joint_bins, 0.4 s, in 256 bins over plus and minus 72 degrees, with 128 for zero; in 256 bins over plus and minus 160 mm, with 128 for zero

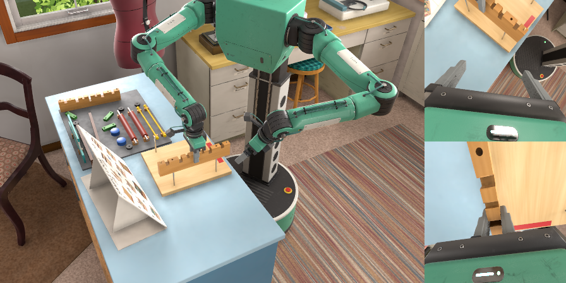R joints 85 9 -105 79 88 -74 103, 606 40 136, 1 0 -100, -53 -85 0, 20. L joints 76 61 -83 104 108 -67 -55, 562 246 236, -2 -53 -85, -100 4 1, 110. Torso joints 779. Base. Camera 1602 760 1267, -64 -41 -65, -54 84 0

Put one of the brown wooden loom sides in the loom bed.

127 127 128 126 127 129 127 1 128 128 128 128 128 128 128 255 128 128 128 128
